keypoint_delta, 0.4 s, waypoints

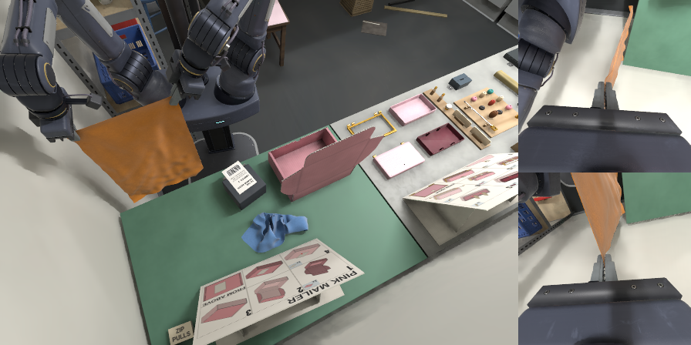R -486 540 386, -28 96 10, 26 17 -95, 2. L -248 541 498, -59 80 -7, 35 18 -92, 2. Base. Camera 1754, -3 89 45, 100 3 0

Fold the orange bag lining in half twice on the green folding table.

R500500500499499504502501496 L500499499502501497499499505 B500500500
